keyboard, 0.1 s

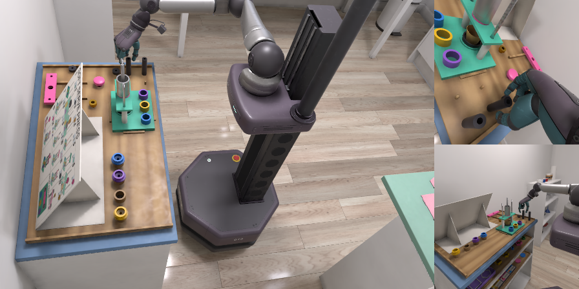R -169 1032 1128, 0 100 0, -69 0 -72, 22, tips 15 21 124, 15 73 126, 6 43 74, -10 40 66, -22 39 59. Base. Camera 1116, 14 79 59, 98 -17 0

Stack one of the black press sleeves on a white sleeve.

> x2 thumb 0 2 0 index 0 -3 0
